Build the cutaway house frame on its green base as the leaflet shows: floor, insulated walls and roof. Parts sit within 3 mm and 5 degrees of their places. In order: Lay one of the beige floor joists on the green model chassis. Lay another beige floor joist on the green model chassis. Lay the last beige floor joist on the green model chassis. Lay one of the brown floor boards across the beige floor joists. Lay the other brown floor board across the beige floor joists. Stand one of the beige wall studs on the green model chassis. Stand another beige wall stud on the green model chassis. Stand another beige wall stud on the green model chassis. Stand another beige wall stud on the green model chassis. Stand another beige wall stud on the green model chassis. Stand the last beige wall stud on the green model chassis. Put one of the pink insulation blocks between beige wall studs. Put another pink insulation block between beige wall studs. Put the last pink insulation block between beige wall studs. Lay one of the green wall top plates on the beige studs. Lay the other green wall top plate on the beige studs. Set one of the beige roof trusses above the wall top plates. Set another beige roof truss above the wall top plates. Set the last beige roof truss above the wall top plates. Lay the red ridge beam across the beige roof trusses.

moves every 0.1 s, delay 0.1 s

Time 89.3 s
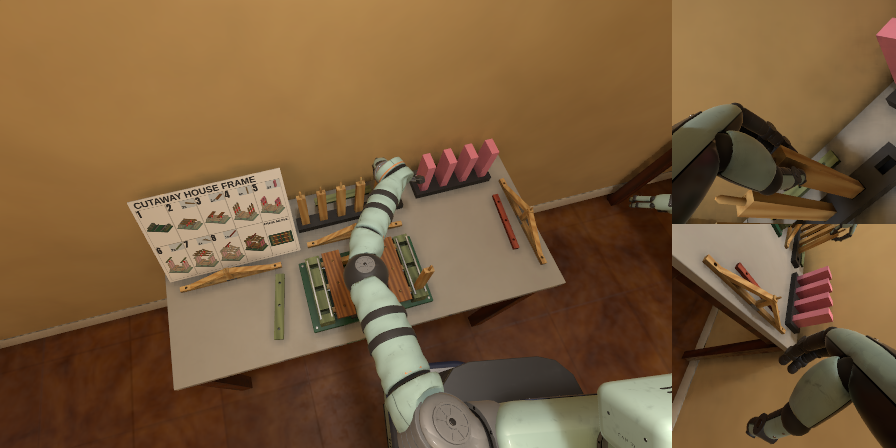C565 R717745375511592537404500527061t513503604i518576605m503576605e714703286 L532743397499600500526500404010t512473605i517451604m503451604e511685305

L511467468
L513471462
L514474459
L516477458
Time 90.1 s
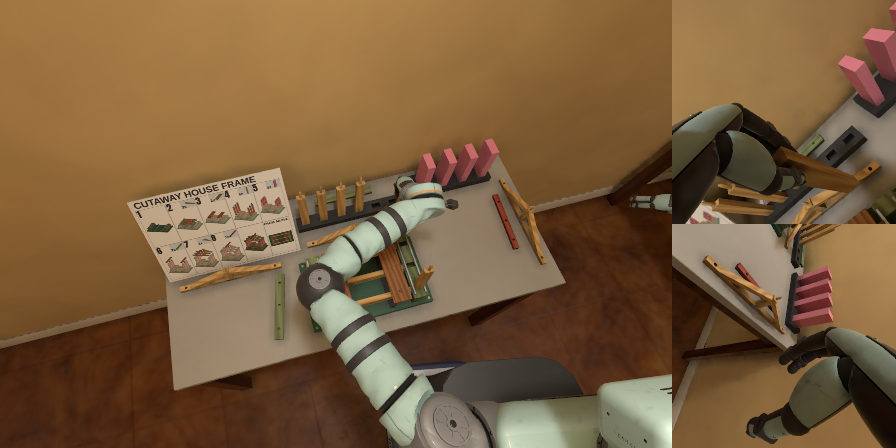C565 R717745375511592537404500527061t513503604i518576605m503576605e714702286 L546722364499600501526501403010t511473605i517451604m503451604e492673294

L517499453
L516503456
L512509468
L507513481
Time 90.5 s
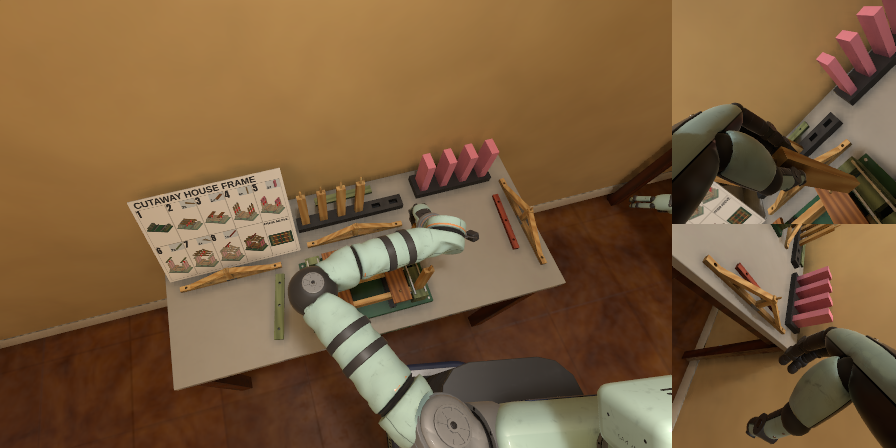C565 R717745375511592537404500527061t513503604i518576605m503576605e714703286 L553723346499600501526501403010t511473605i517451604m503451604e490672293

L503509490
hold
hold
L499499499
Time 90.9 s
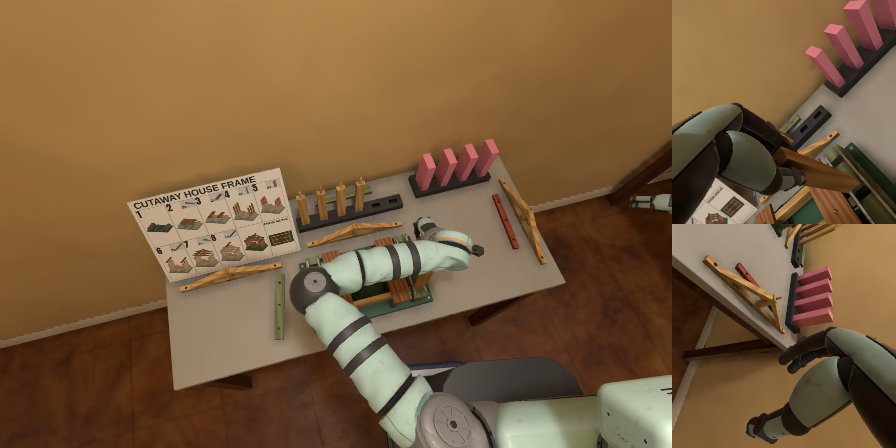C565 R717745375511592537404500527061t513503604i518576605m503576605e714703286 L554727342499600500526500403010t511473605i517451604m503451604e491673293

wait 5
L499499499
hold
L499499499
hold
hold
L499500501496500499500
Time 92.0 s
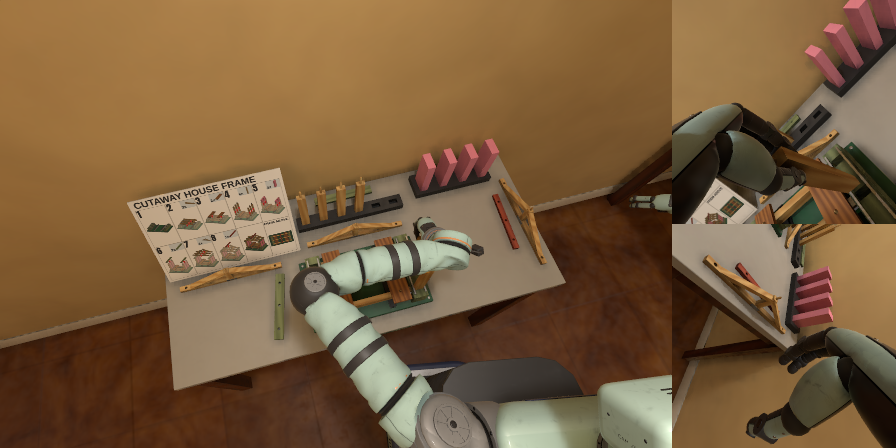C565 R717745375511592537404500527061t513503604i518576605m503576605e714703286 L554727342499600500526500404010t511473605i517451604m503451604e491673293

L499503502493500498500
L500506501495500498500
L500507499
L499504499
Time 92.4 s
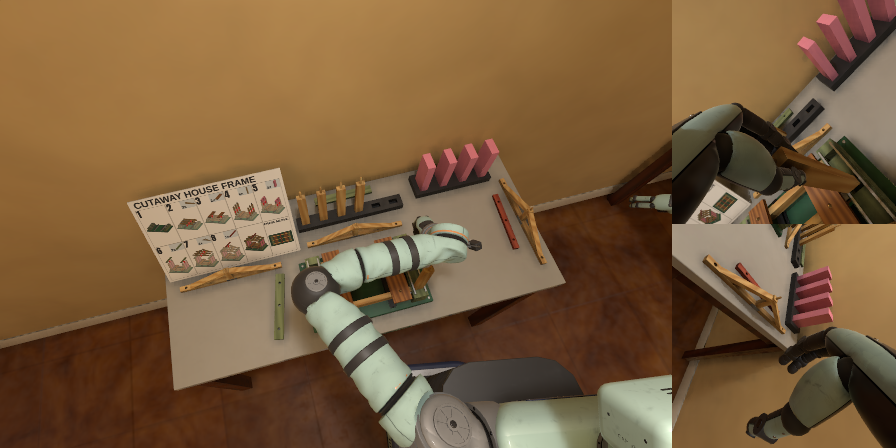C565 R717745375511592537404500527061t513503604i518576605m503576605e714703286 L555730343502600493526493404010t511473605i517451604m503451604e491675294

hold
hold
L499501498
L499503498
L499505498
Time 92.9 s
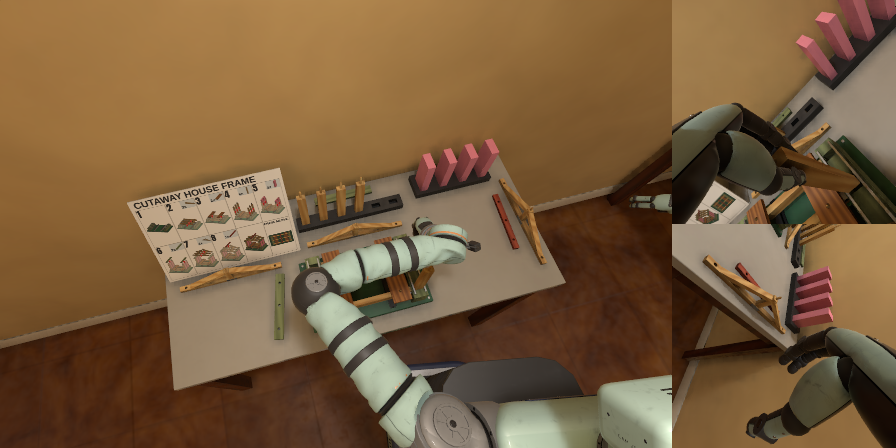C565 R717745375511592537404500527061t513503604i518576605m503576605e714703286 L555731343502600493526493404010t511473605i517451604m503451604e491675294

L499506499
L499507499
L499507499
L499504499
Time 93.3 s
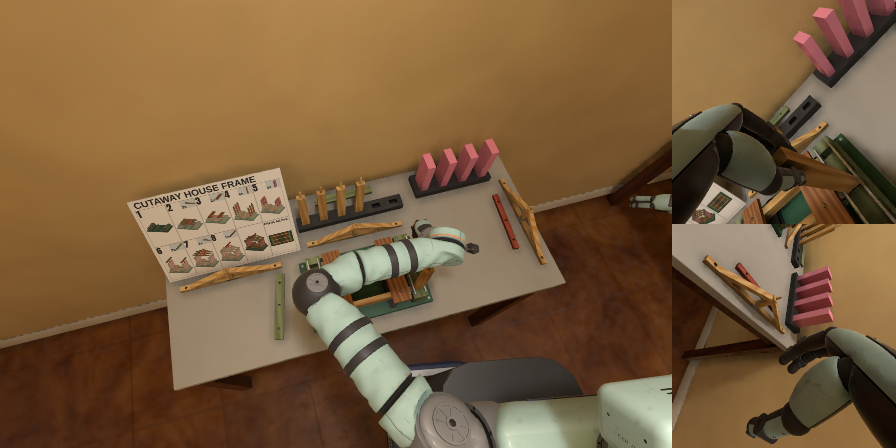C565 R717745375511592537404500527061t513503604i518576605m503576605e714703286 L555735343502600493526493404010t511473605i517451604m503451604e491678294

hold
L499499498
hold
hold
L499505499
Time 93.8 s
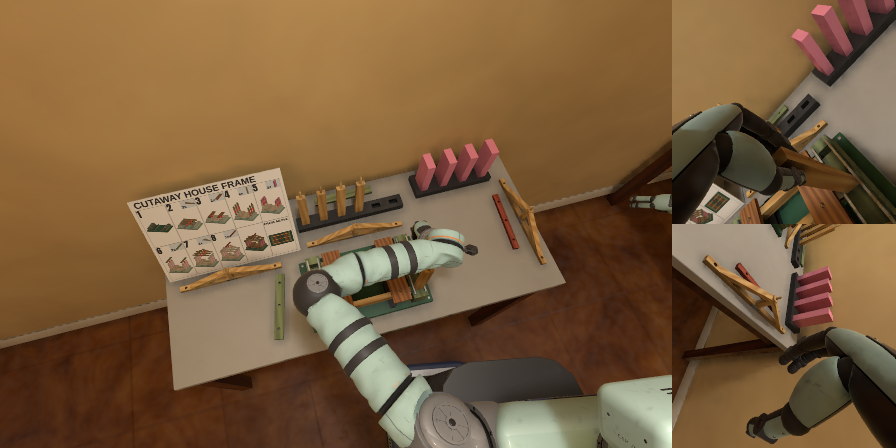C565 R717745375511592537404500527061t513503604i518576605m503576605e714703286 L555736343502600493526493404010t511473605i517451604m503451604e491678294

L499511499
L499512499
L499510499
L499505498
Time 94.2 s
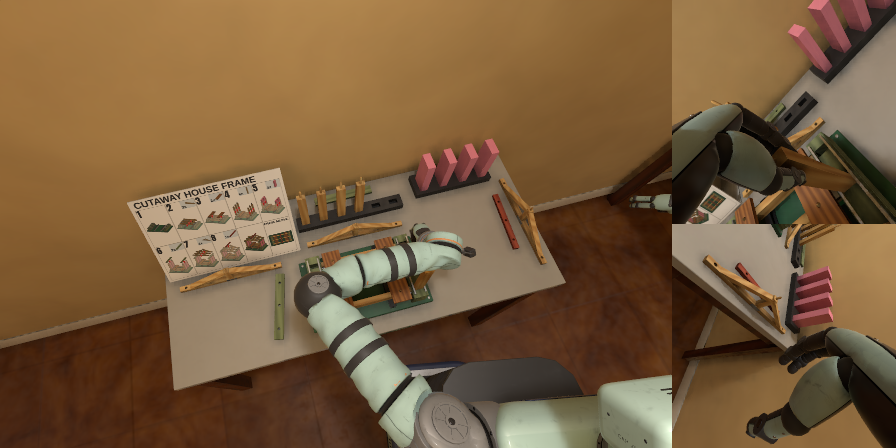C565 R717745375511592537404500527061t513503604i518576605m503576605e714703286 L554740343502600493526493404010t511473605i517451604m503451604e492682293

hold
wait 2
L499499499t500497500i501499501m500499501
L499500499t500499500i500501500m500501500
L499499499t500501500i500499500m500499500
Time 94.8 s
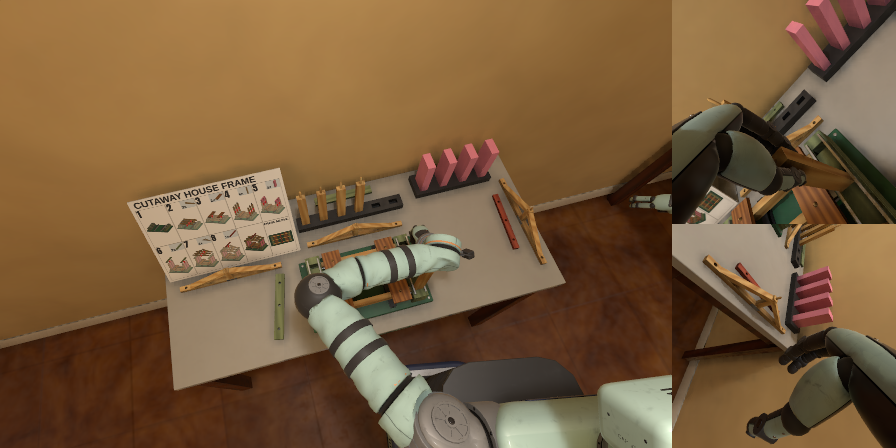C565 R717745375511592537404500527061t513503604i518576605m503576605e714703286 L554742343502600493526493404012t511474606i517450605m503450604e492682293

Lt500501499i499499499m500499499
L499498499t500502500i500498500m500498500
L499496499t500503500i500497500m500497500
L499486499t501509500i500491501m500491501
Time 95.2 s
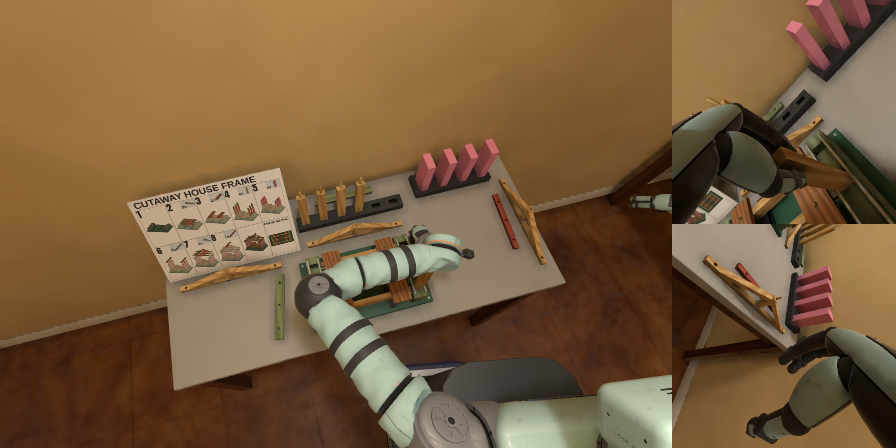C565 R717745375511592537404500527061t513503604i518576605m503576605e714703286 L554741343502600493526493404015t511476605i517449604m503449604e492682293

L499474499t501508499i501491501m500491501
L499462498t501505499
L497456501
L488464515t501500500m500498500
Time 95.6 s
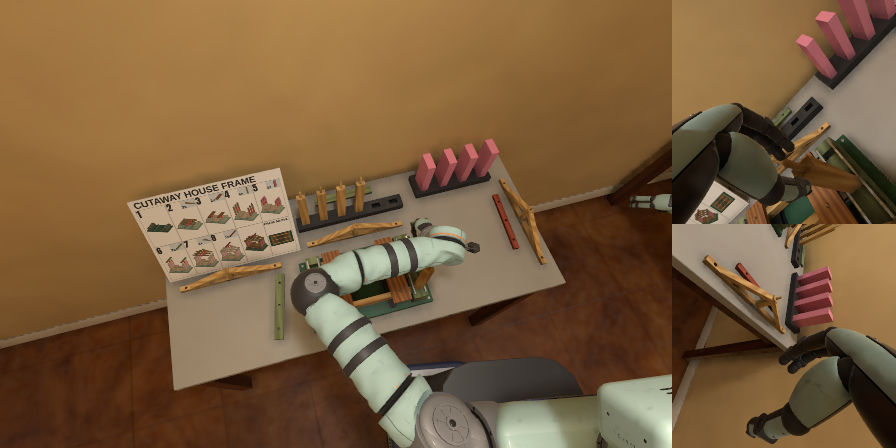C565 R717745375511592537404500527061t513503604i518576605m503576605e714703286 L554726343502600493526493404031t512483605i518440605m503440605e490672293

L478476529501500500500i500499500
L473483536502500500500
L471487538502500501500
L471492538502500501500
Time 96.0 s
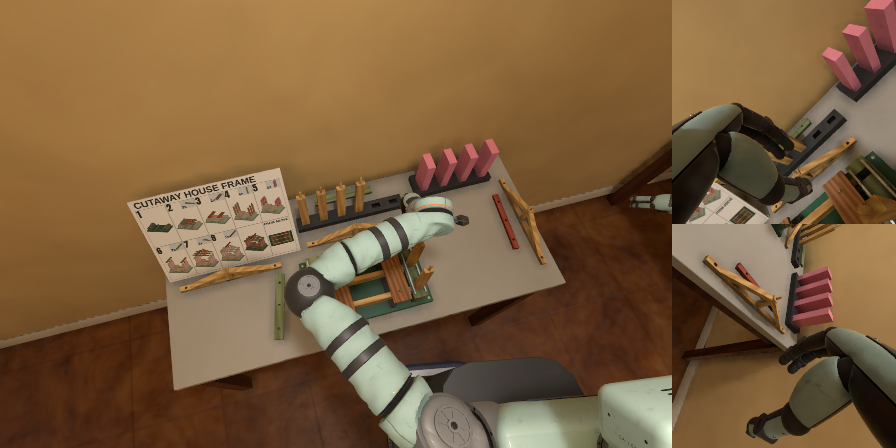C565 R717745375511592537404500527061t513503604i518576605m503576605e714703286 L543718358501600494526494404032t513483605i518439605m503439605e489670292

L471497538
L471502538502500500500
L471505538503500500500
L472511537503500501500
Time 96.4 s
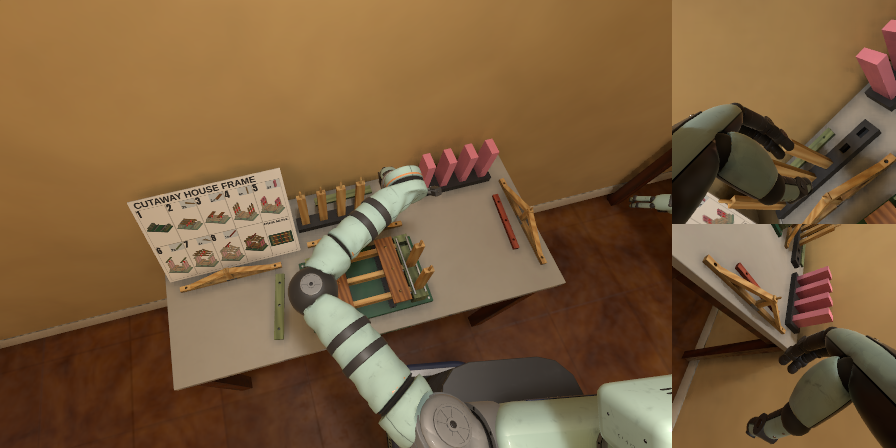C565 R717745375511592537404500527061t513503604i518576605m503576605e714703286 L530719376501600496526496404032t513483605i518439605m503439605e491673294

L472515537503500501500
L472518536503500501500
L475520533503500501500
L484522520
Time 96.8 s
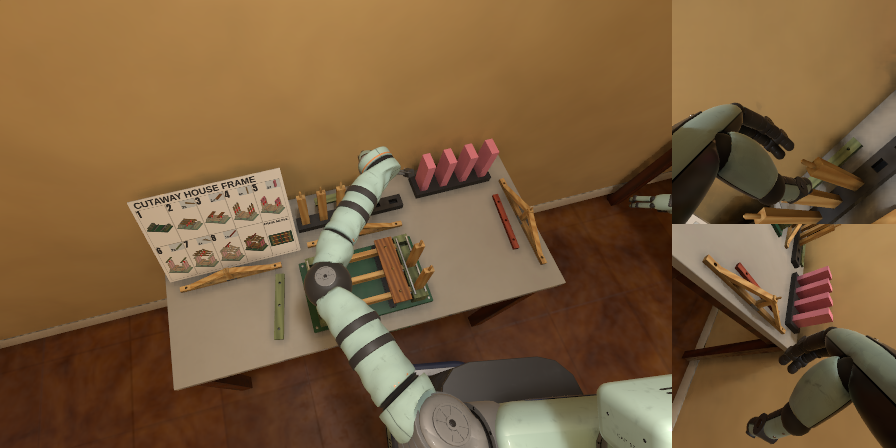C565 R717745375511592537404501527061t513503604i518576605m503576605e714703286 L518727392501600498526498403032t513483605i518439605m503439605e499679300

L493523507
L497515501
hold
hold
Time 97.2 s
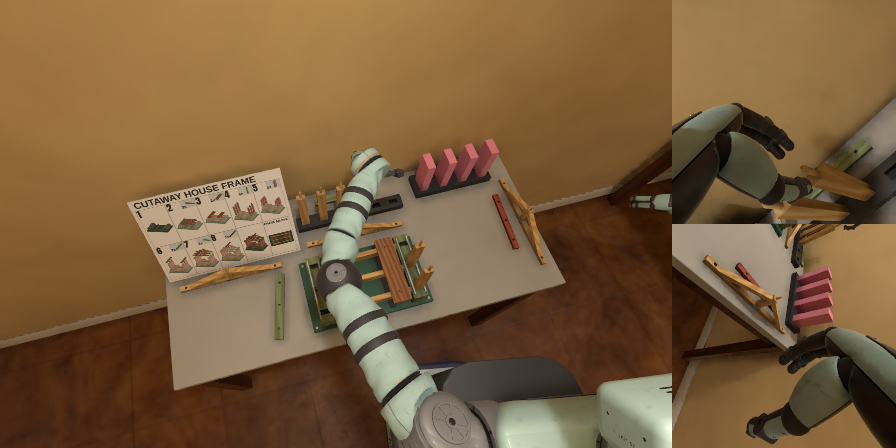C565 R717745375511592537404500527061t513503604i518576605m503576605e714703286 L516733395500600499526499403032t513483605i518439605m503439605e502682300

L500499498
hold
hold
L499508499
L499518498
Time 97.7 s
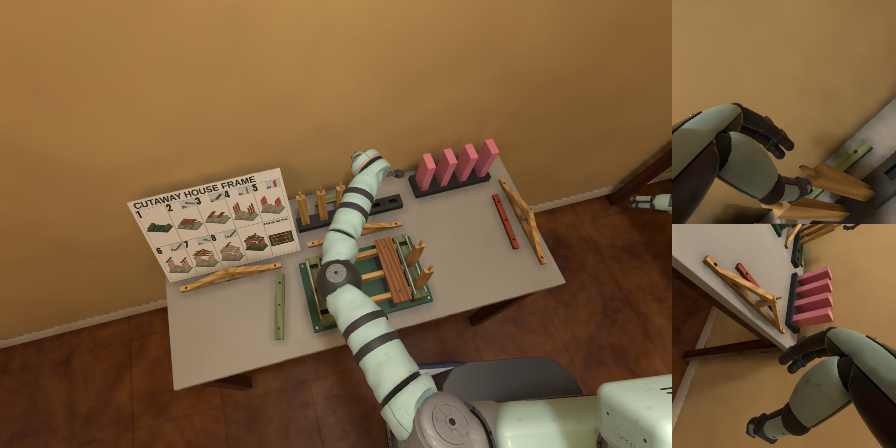C565 R717745375511592537404500527061t513503604i518576605m503576605e714703286 L517733395500600500526500403032t513483605i518439605m503439605e502682300

L500524498
L500527499
L499526499501500500500
L500520498
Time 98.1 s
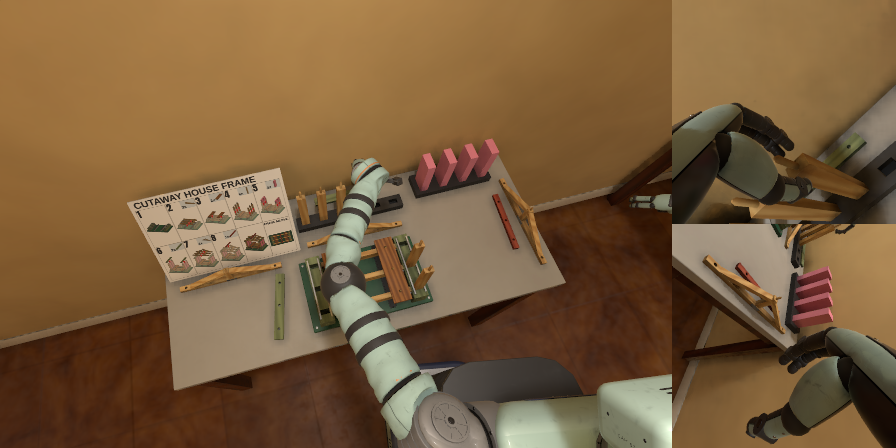C565 R717745375511592537404500527061t513503604i518576605m503576605e714703286 L517746395500600499526499403032t513483605i518439605m503439605e505689301

L500510498e506503502
L500502498
hold
hold
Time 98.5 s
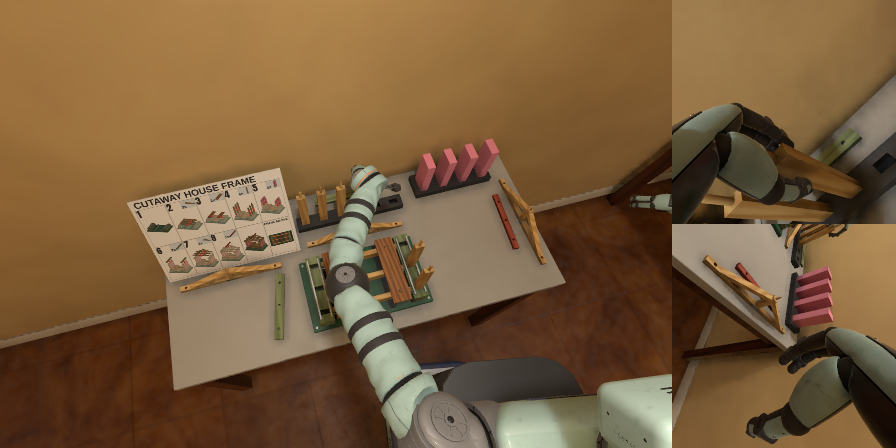C565 R717745375511592537404500527061t513503604i518576605m503576605e714703286 L517750395500600500526500403032t513483605i518439605m503439605e506690301

hold
hold
Lt501487500i500508501m500509501
Lt501485500
Lt501486500i500509500m500509500
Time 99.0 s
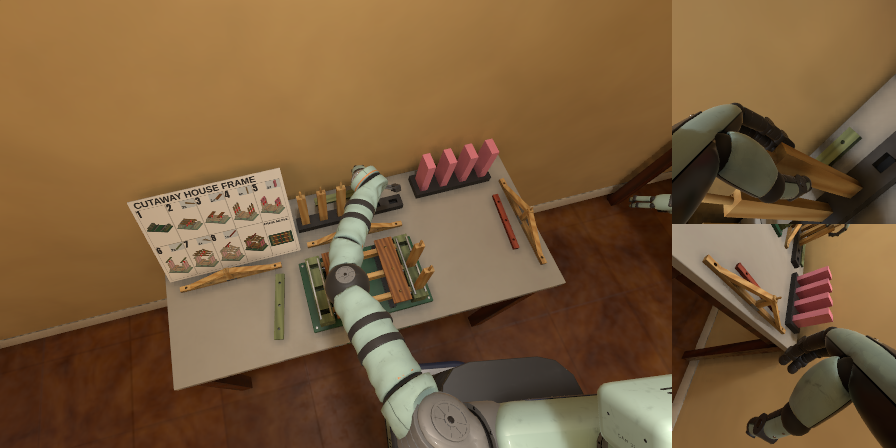C565 R717745375511592537404500527061t513503604i518576605m503576605e714703286 L517750395500600500526500403018t513475605i518444606m503444606e506690301

Li500506499m500506499
Lt500495499i500505499m500505499
Lt500492498i500507498m500507499
Lt500488496i500509497m501508498
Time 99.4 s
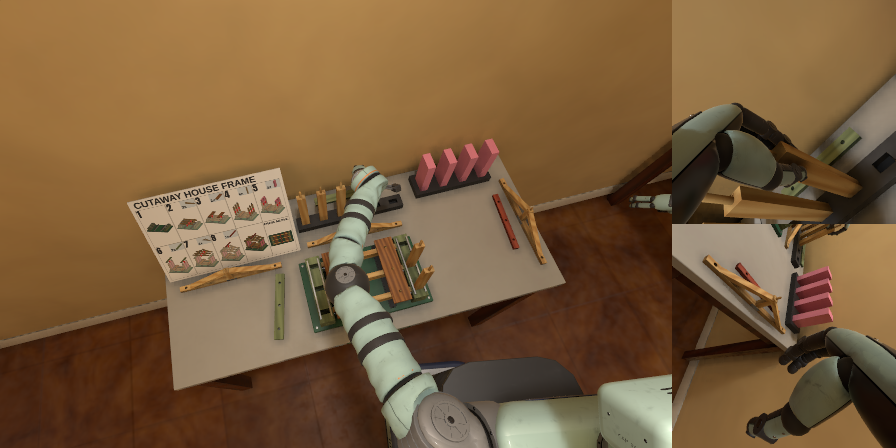C565 R717745375511592537404500527061t513503604i518576605m503576605e714703286 L517750395500600500526500403010t514471606i518448606m503449606e506690301

Lt500486495m501509496
Lt499485495i500509496
Lt499483494i499510496m500508495
hold
hold
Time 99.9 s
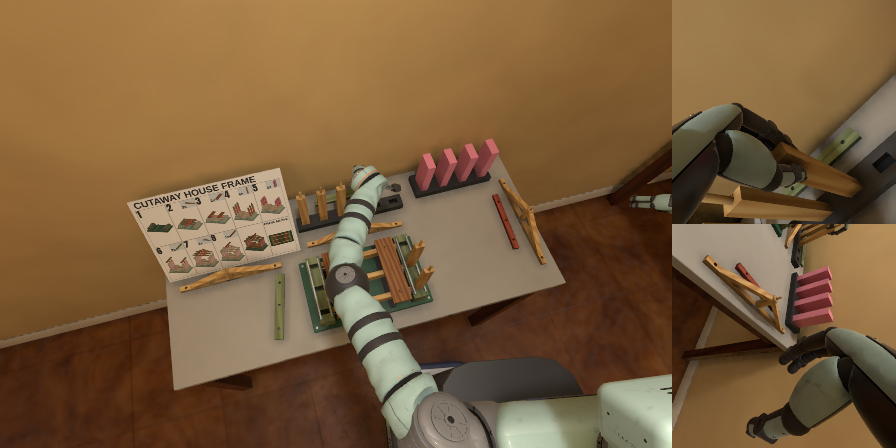C565 R717745375511592537404500527061t513503604i518576605m503576605e714703286 L517750395500600500526500403009t513471605i518450605m504450605e506690301

hold
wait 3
L500483498
L502469496
L511467485
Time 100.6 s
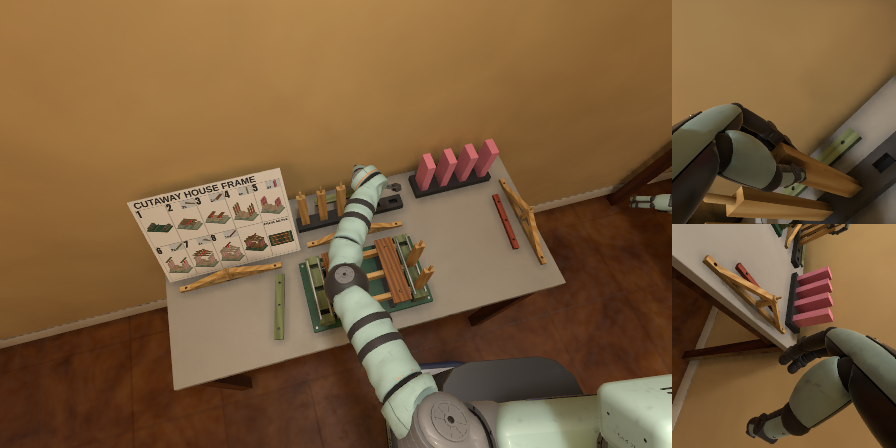C565 R717745375511592537404500527061t513503604i518576605m503576605e714703286 L517745394500600500526500403009t513471605i518450605m503450605e503687300

L522469473
L528473465
L532478462e485487492
L534480461e490487495
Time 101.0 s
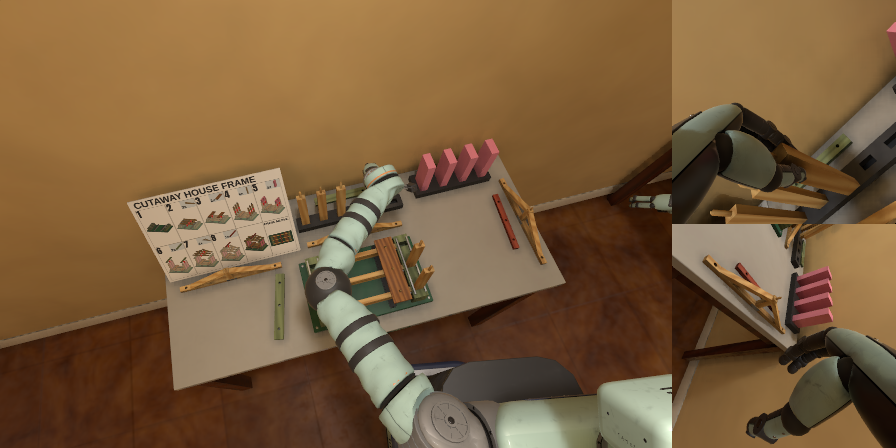C565 R717745375511592537404500527061t513503604i518576605m503576605e714703286 L526734385499600501526501403009t513471605i518450605m503450605e496682296

L535482461e495489498
L535483461
L533485462499499500500
L525494470
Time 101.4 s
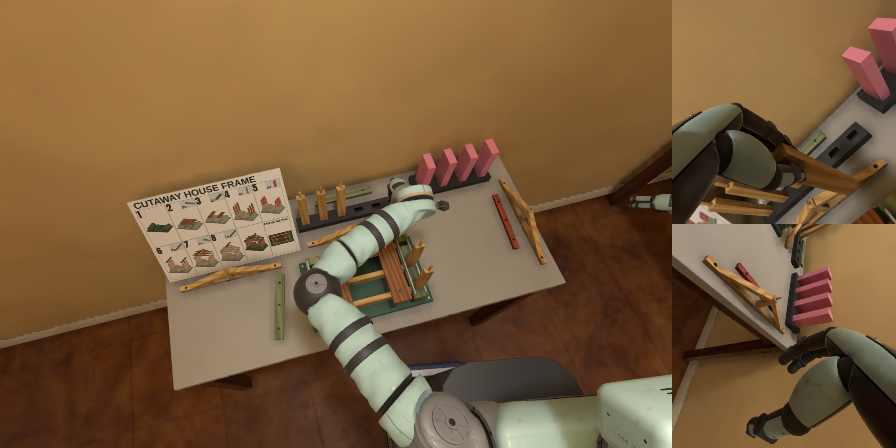C565 R717745375511592537404500527061t513503604i518576605m503576605e714703286 L543726366500600501526502404009t513471605i518450605m503450605e492676294

L516504480
L508505490
hold
hold
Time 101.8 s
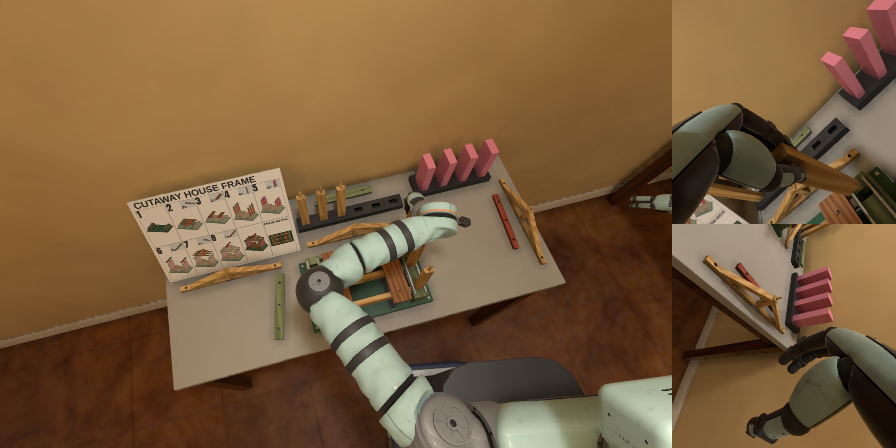C565 R717745375511592537404500527061t513503604i518576605m503576605e714703286 L550727359499600501527501404009t513471605i518450605m503450605e493677295

hold
hold
L499500498497502498500
L499503499495504496500
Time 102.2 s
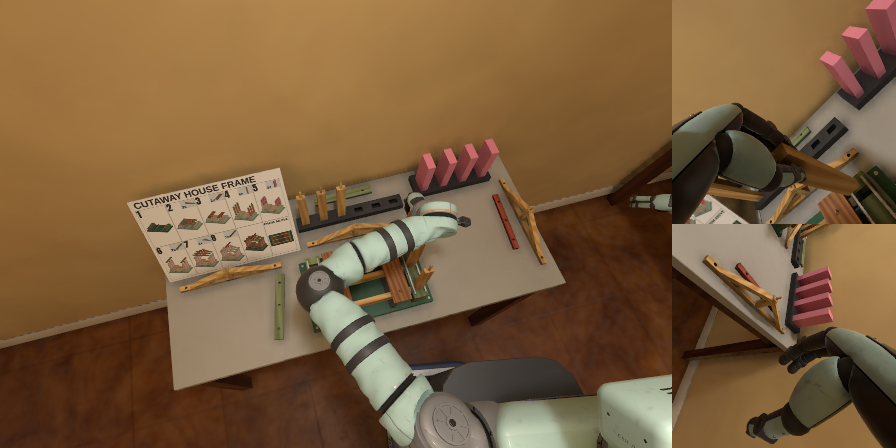C565 R717745375511592537404500527061t513503604i518576605m503576605e714703286 L550727359501600498526498403009t513471605i518450605m503450605e493677295

L499506500
L499507499499501499500
L499505498
hold
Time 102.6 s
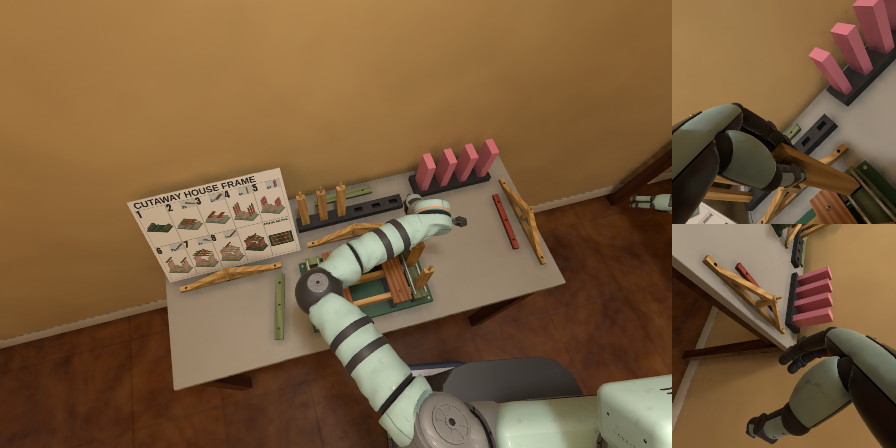C565 R717745375511592537404500527061t513503604i518576605m503576605e714703286 L550730359503600495523495403009t513471605i518450605m503450605e493678295

hold
L499498499
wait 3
L499501500
L499504500
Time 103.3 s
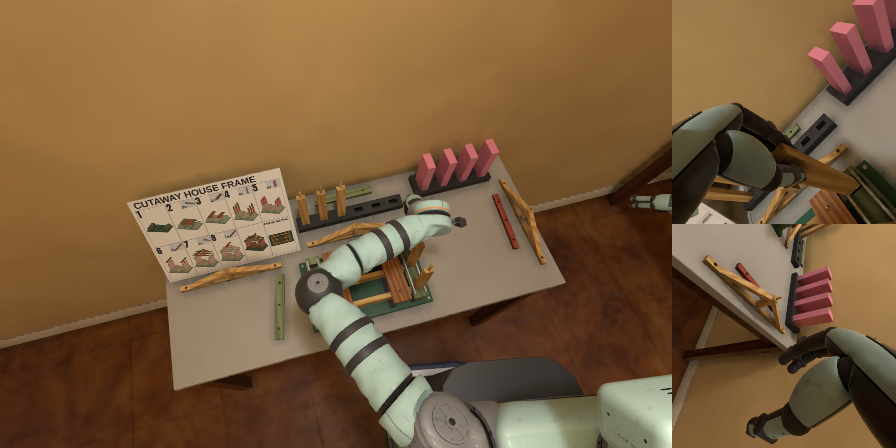C565 R717745375511592537404500527061t513503604i518576605m503576605e714703286 L550731359503600495523495403009t513471605i518450605m503450605e493679294

L499505499
L499506499
L499507499
L499507499
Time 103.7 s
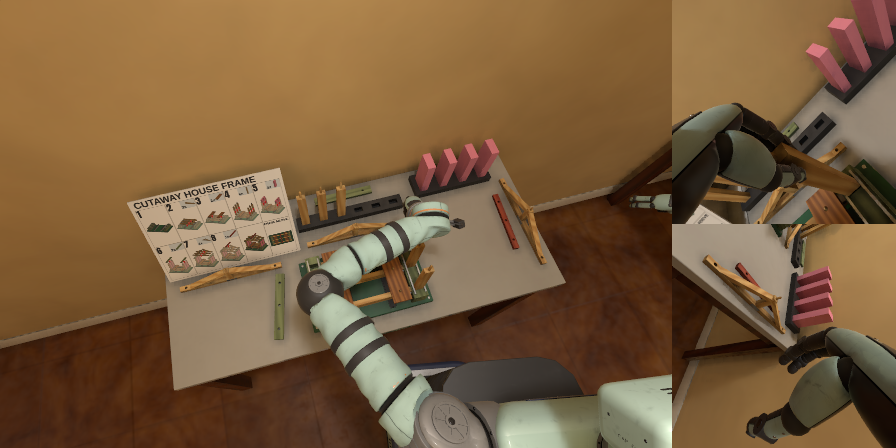C565 R717745375511592537404500527061t513503604i518576605m503576605e714703286 L550734360503600495523495403009t513471605i518450605m503450605e493681294

L499504498
hold
hold
L499505499
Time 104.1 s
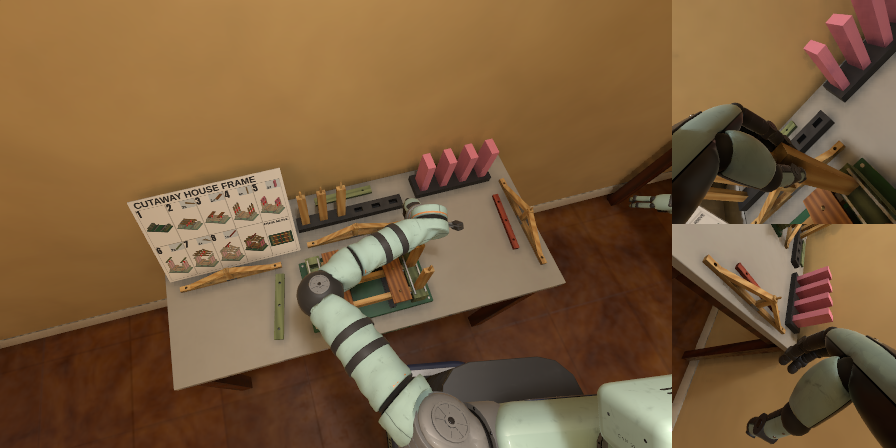C565 R717745375511592537404500527061t513503604i518576605m503576605e714703286 L550735359503600495523495403009t513471605i518450605m503450605e493682294

L499512499
L499512499
L499510499
L499505499
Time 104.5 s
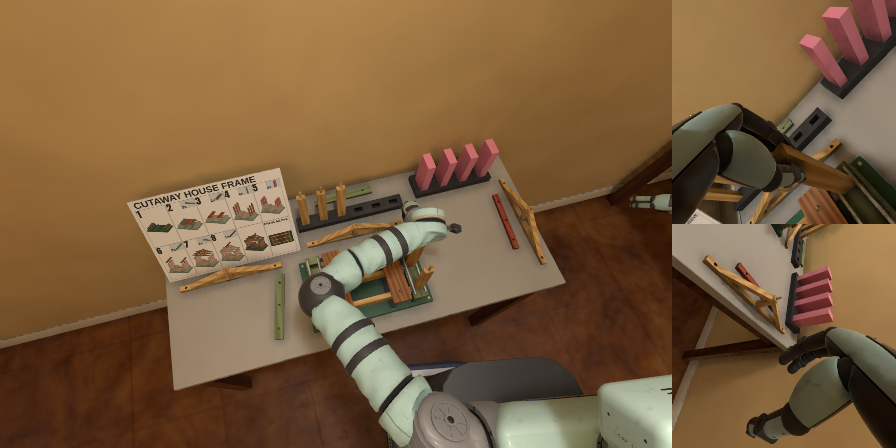C565 R717745375511592537404500527061t513503604i518576605m503576605e714703286 L550741360503600495523495403009t513471605i518450605m503450605e494685294

hold
hold
L499499499t498496499i500501500m500500501
L499500499t499499500i500501500m500500501
Lt500501500i500499500m500500499
